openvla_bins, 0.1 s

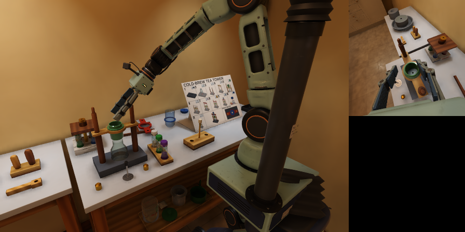R -228 -15 763, -64 77 4, -39 -37 84, 64. Base. Camera 1278, -1 -92 -40

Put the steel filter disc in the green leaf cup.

131 134 118 128 126 128 89 128 128 128
